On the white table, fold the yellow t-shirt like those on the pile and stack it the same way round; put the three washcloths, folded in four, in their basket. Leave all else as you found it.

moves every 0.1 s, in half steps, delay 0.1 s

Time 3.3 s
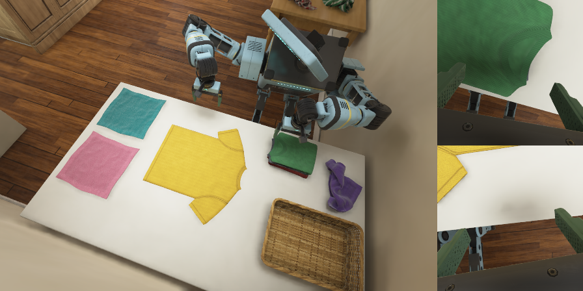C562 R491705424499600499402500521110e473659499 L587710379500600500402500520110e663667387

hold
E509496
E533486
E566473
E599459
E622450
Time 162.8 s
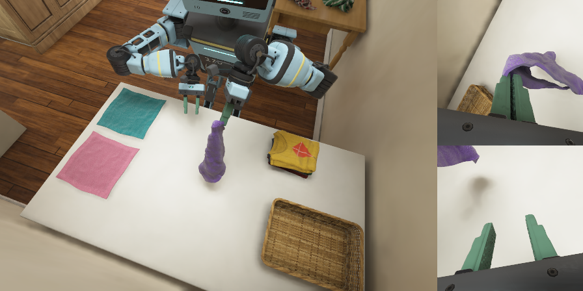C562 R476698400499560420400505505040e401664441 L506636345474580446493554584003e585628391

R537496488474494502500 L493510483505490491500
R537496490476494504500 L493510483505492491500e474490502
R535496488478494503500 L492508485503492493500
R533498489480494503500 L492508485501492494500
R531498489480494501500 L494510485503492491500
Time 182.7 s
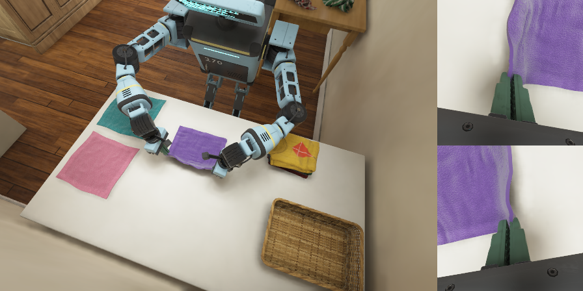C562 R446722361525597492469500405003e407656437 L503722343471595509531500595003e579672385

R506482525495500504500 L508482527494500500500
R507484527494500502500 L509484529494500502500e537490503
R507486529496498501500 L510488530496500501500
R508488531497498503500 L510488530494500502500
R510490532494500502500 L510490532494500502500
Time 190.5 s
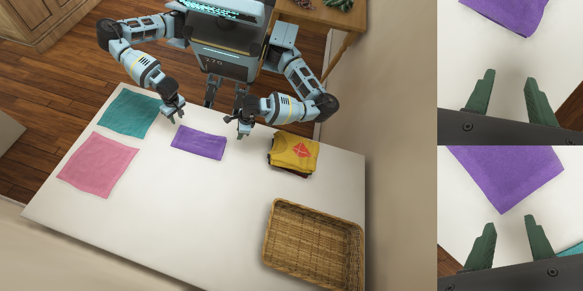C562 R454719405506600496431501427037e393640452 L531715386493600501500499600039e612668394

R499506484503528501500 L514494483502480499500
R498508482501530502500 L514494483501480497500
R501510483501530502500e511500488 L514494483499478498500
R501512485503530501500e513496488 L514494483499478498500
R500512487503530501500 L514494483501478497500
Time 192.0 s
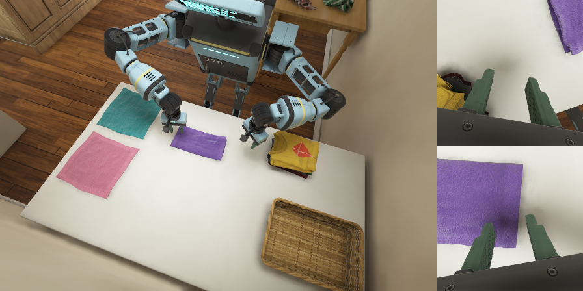C562 R454730395500600499400501508040e401644443 L543711371498600499441499581042e617664396

R499514496502526499500 L512494484502480499500
R499516498501526502500 L510496486501482497500
R500518500501524502500 L510496486499484498500
R500518500500516500500 L510494486499484498500
R500518500500508500500 L510494486499484498500
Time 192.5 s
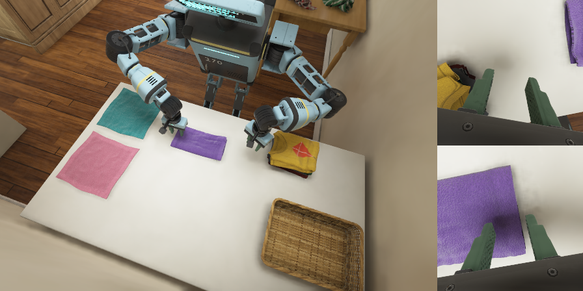C562 R453734395500600500404500528040e402645442 L546709368499600500429499570042e617663397

R500522500500504500500 L511496488500484500500
R502526499 L511496488500484500503
R502526499 L509496489502486499500
R500524500 L507496489501488497500
hold
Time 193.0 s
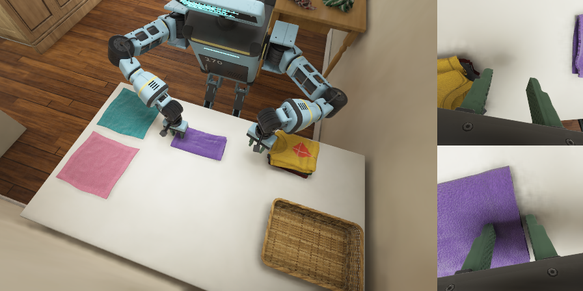C562 R454740395500600500405500531040e403649440 L549708364500600500419500558045e618663397

R498510501500500500503 L501500497500498500500
R498510501503500501503
hold
R500510500
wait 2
R500510500496500489500e485506511
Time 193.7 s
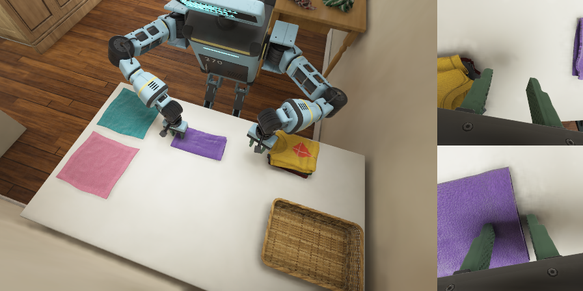C562 R454740395500600500405500531043e403649440 L549708364500600500418500558045e618663397

R500512500493500479494e471512522
R500510500495500483500
R504508499498500492489
R504508499499500498500
R506508498499500498494
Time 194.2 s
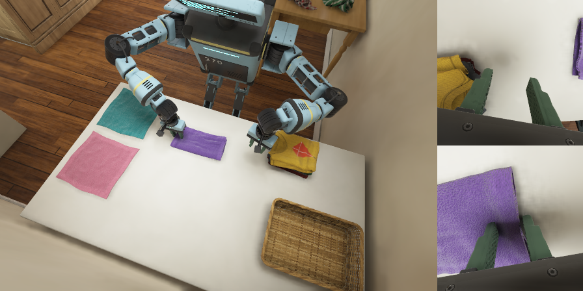C562 R454741394512599496406513531032e398651444 L549708364500600500418500558045e618663397

R508508498501500496500
R504508501500500494495
R506508500498500494500
R506508500498500494494
R508508499499500490500
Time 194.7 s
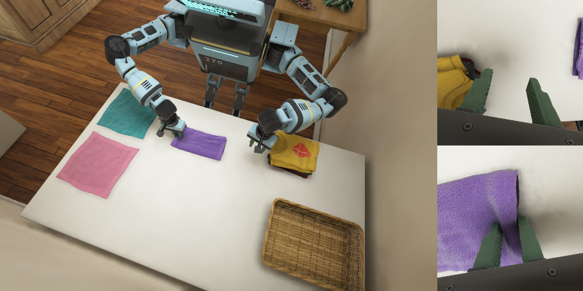C562 R455741394516598494406517531022e397652445 L549708364500600500418500558045e618663397

R506508500498500488494
R506508500496498487500
R508508499495498485493
R508508499498500488493
R506510500500500494494
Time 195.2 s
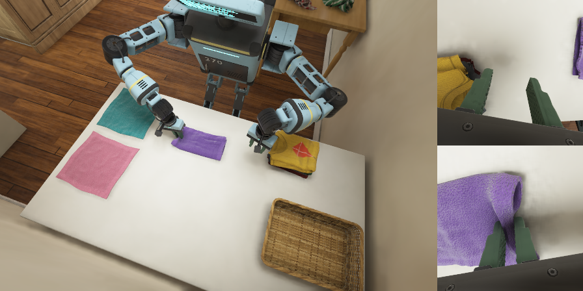C562 R456740394527596491409528530013e393655448 L549708364500600500418500558045e618663397

R508510499499500498494
R508510499499498498494
hold
hold
hold
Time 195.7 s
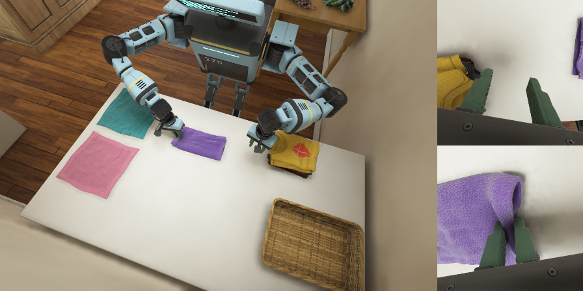C562 R456740394528595490409530530012e393656449 L549708364500600500418500558045e618663397

hold
R510500499503500501500
R510488499504500507500
R508476498504500511500
R508470498502498512500
R510470497504500513500e524466482
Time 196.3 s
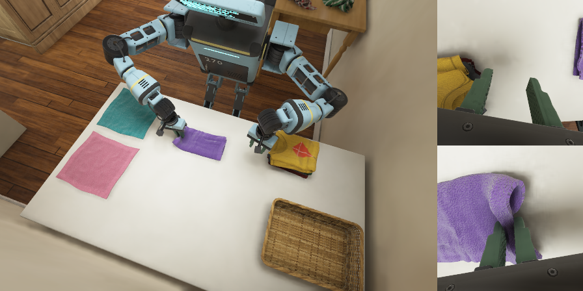C562 R459736393522597493407523530012e396652446 L549708364500600500418500558045e618663397

R511470496505500515500
R513470496505500517500
R514470498505500515500
R518472496505500515500
R520474496505500515500
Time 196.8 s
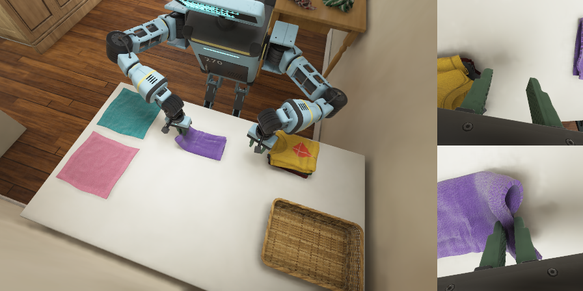C562 R462728392508600497405508531012e405644440 L549708364500600500418500558045e618663397

R522478495505500515500
R522480495504500513500
R520482496504500511500
R518486496503500510500
R510492497502500506500
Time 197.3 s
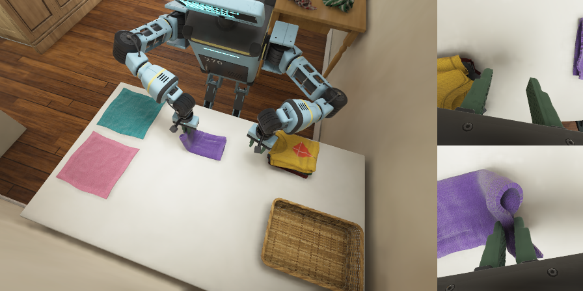C562 R468723391497600501405497531012e413640436 L549708364500600500418500558045e618663397

hold
hold
hold
hold
B500501500
B500505500
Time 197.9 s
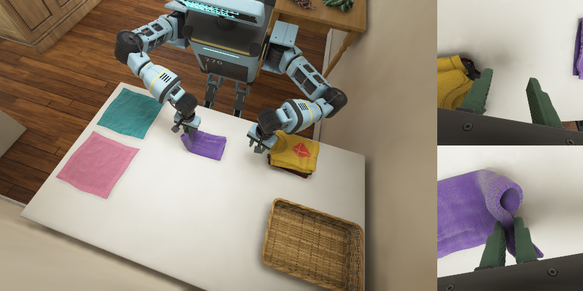C562 R468722391495600502405495531012e415640435 L549708364500600500418500558045e618663397

B500512500
B500519500
B500526500
B500530500
B500531500
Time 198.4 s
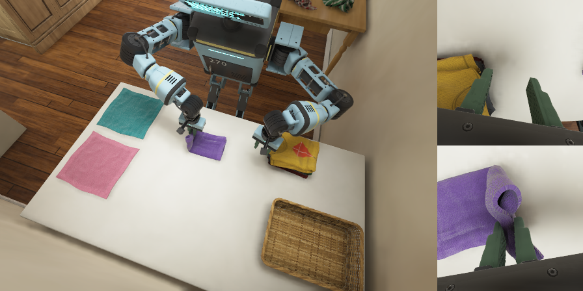C562 R475722388496600502405495531012e422640432 L556708362500600500418500558045e625663395

B500530500
B500529500
B500524499
B500518500
B500510500
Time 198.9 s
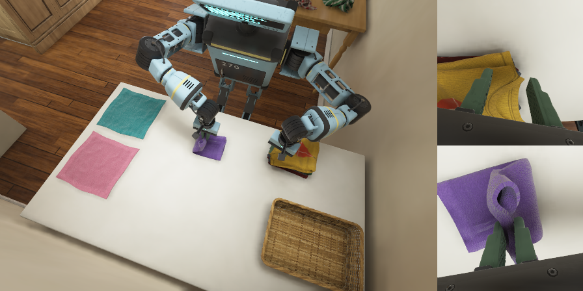C562 R491722383495600502405495531012e438640428 L572708357500600500418500558045e640663390

hold
hold
hold
hold
hold
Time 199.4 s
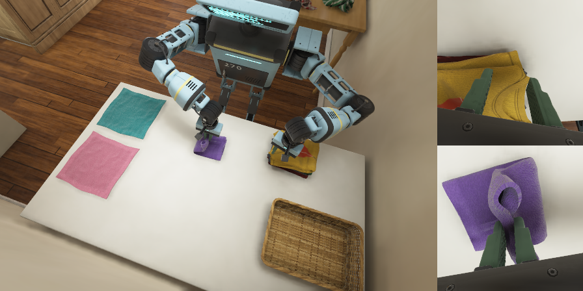C562 R493722383496600502405495531012e440640427 L574708356500600500418500558045e643663389

hold
hold
hold
R510502499502500506500
R518504496504500511500
R523508495505500515500
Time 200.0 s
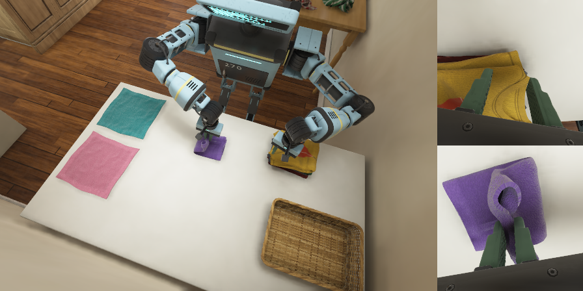C562 R494723383493600503405492531012e444640425 L574708356500600500418500558045e643663389

R524510497505500517500
R524512497506500519500
R524514497506500519500
R523516495506500519500
R522518495504500520500
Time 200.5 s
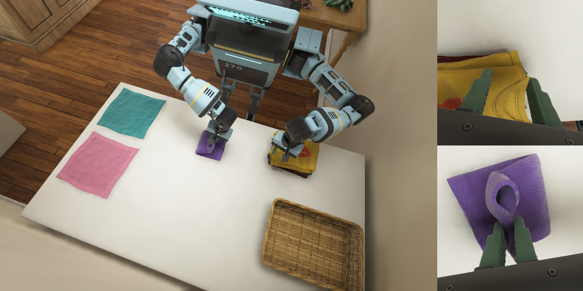C562 R500725381478597508408477530012e456641420 L574708356500600500418500558045e643663389

R518522496504500520500
R516524497505498517500
R514524498505498515500
R511524496505500515500
R510524497504500513500e539536492
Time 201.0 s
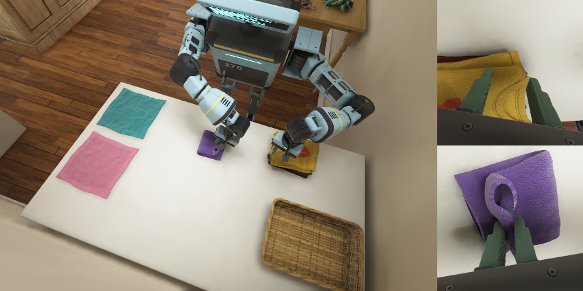C562 R505732380461591513413459528012e474649415 L574708356500600500418500558045e643663389

R508520498504500511500e530534495
R504512499502500508500e516520499
Re504508501
hold
hold
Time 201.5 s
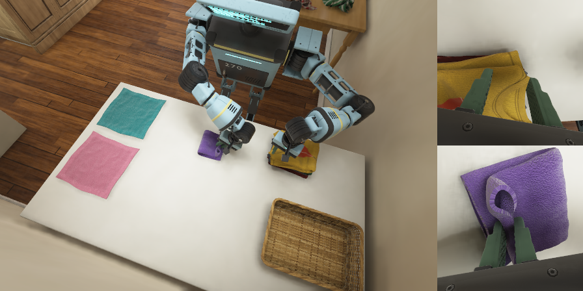C562 R506735380454588515417452527012e478654415 L574708356500600500418500558045e643663389

hold
R504498501500500500510
R508496499500500500518
R510496497
R510496497500500500511
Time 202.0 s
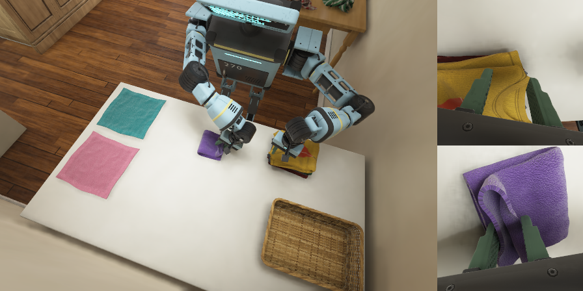C562 R508735379454588515417452527030e479654415 L574708356500600500418500558045e643663389

R510494497
R510494497499500498500
R515498495498500492500
R521502493496500487500
R523502493495500483500
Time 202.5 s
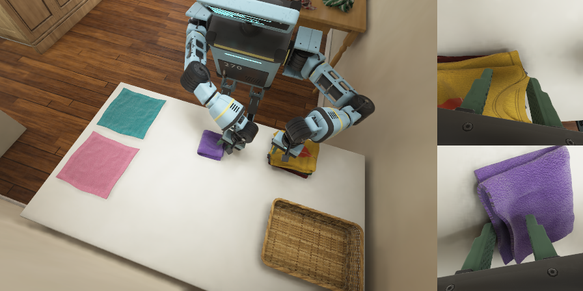C562 R511734378458590514415455528040e480654415 L574708356500600500418500558045e643663389

R523502493495500483500
R523502493494500481500
R523502493493500479500
R518500492493500479500
R517500495493500479500
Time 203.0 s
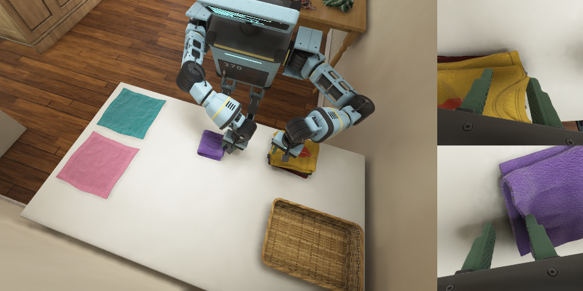C562 R517734376474596508409473530040e475654415 L574708356500600500418500558045e643663389

R511498496494500481500e470492503
R506492498495500483500
R502472499495500485500
R500452500495500485500
R498442501496500487500
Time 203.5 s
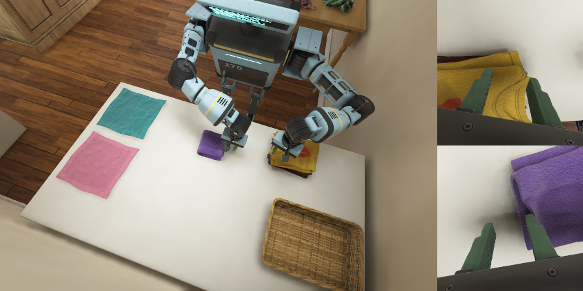C562 R520730376490600503405490531040e467652416 L574708356500600500418500558045e643663389

R496440501496500489500
R494452502497500490500e470470512
R492468502499500492500
R489478504
R485480507
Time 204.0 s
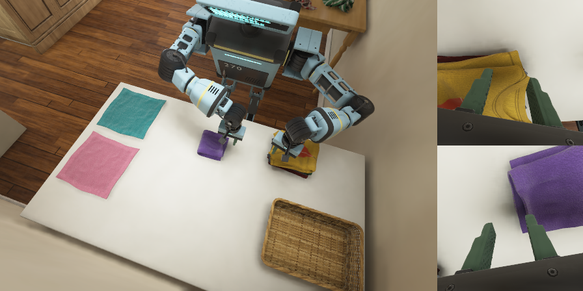C562 R518717376500600500405500531040e457644419 L574708356500600500418500558045e643663389

R479482507
R477482507
R474484510
R470486512
R464486512
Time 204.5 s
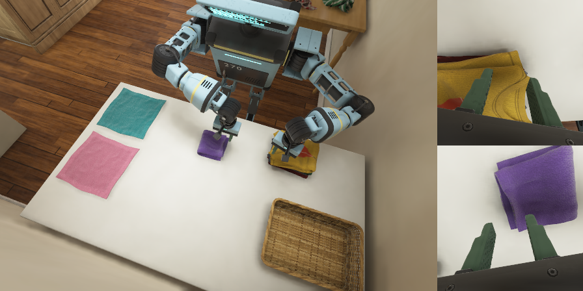C562 R512713378500600500405500531040e452642421 L574708356500600500418500558045e643663389

R460486513e466480519
R459486515e464484520
R457488516e461492521
R453490517e459492524
R449490518
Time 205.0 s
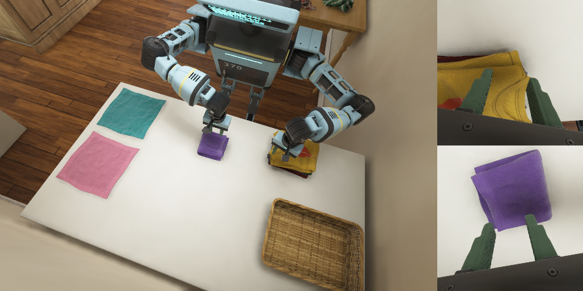C562 R501709383500600500405500531040e442638426 L574708356500600500418500558045e643663389

R447490519
R445492520
R445494520
R443494520
R444494522e460492538
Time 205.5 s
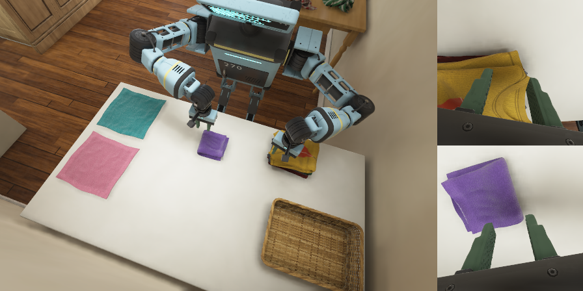C562 R486707388500600500405500531040e429637435 L574708356500600500418500558045e643663389

R442494523
R442496521
R442496521
R443498520
R445498520
